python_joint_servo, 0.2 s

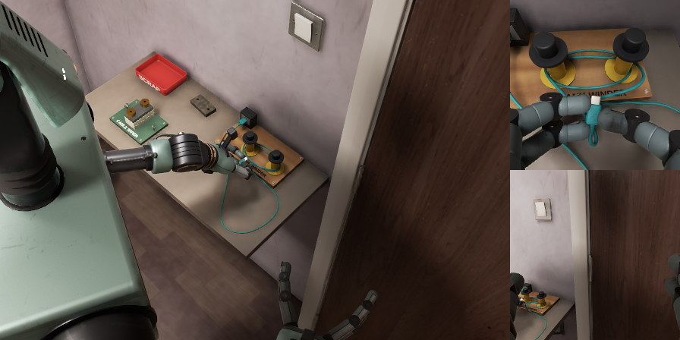R joints -32 9 126 99 -40 0, 410 -94 335, 70 71 7, 71 -70 4, 126, tips 0 -75 146, 12 74 147, -12 74 147. L joints -21 19 102 -5 -40 124, 449 380 65, 66 21 -72, 30 -95 0, 5, tips 0 11 130, 12 -11 132, -12 -11 129. Torso joints 882. Base. Camera 134 -403 1195, 24 54 -81, 93 -38 2
right.servo_j([-0.551, 0.152, 2.201, 1.720, -0.704, -0.007])
right.gripper.move(0.126)
right.move_thumb(0.000, -0.075, 0.146)
right.move_index(0.012, 0.074, 0.147)
right.move_middle(-0.012, 0.074, 0.147)
left.servo_j([-0.373, 0.332, 1.772, -0.089, -0.694, 2.159])
left.gripper.move(0.005)
left.move_thumb(0.000, 0.011, 0.130)
left.move_index(0.012, -0.011, 0.132)
left.move_middle(-0.012, -0.011, 0.129)
torso.move(0.882)
base.move(0.000, 0.000, 0.000)

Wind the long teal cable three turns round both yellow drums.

right.servo_j([-0.551, 0.153, 2.201, 1.721, -0.703, -0.008])
left.servo_j([-0.306, 0.196, 1.763, -0.129, -0.732, 2.034])
left.gripper.move(0.000)
left.move_thumb(0.000, -0.001, 0.122)
left.move_index(0.012, 0.003, 0.124)
left.move_middle(-0.012, -0.005, 0.126)
